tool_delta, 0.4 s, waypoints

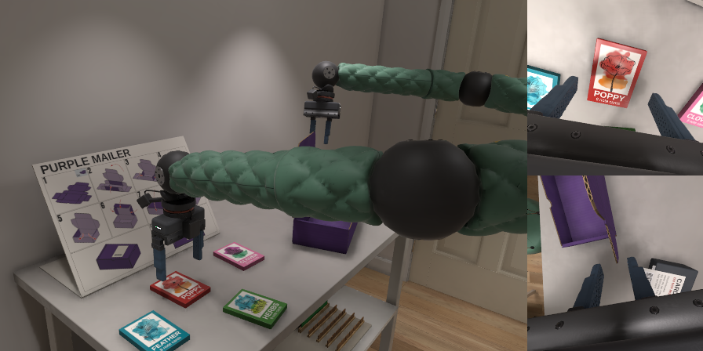R 190 288 1291, -6 96 -26, -94 3 34, 34. L -164 459 784, -1 100 0, 56 0 83, 98. Base. Camera 1347, 1 31 95, 100 -4 0

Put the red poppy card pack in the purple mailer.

R501500500 L500498552500500500500 B500500500
